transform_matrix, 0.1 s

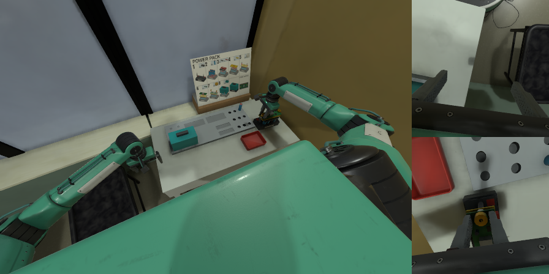R 515 -603 856, 0 0 -100, 99 -11 0, 29. L 473 122 845, 0 0 -100, 0 100 0, 110. Base. Camera 119 -31 1494, 50 -23 -83, -41 -91 0
right matrix: 0.107 0.994 0.002 0.515 0.994 -0.107 -0.002 -0.603 -0.002 0.002 -1.000 0.856; gripper: 0.029
left matrix: -1.000 -0.001 -0.002 0.473 -0.001 1.000 0.002 0.122 0.002 0.002 -1.000 0.845; gripper: 0.110
base: 0.000 0.000 0.000

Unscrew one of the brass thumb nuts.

right matrix: 0.146 0.989 0.008 0.516 0.989 -0.146 -0.005 -0.602 -0.004 0.009 -1.000 0.856
left matrix: -1.000 0.000 -0.002 0.473 0.000 1.000 0.000 0.122 0.002 0.000 -1.000 0.845
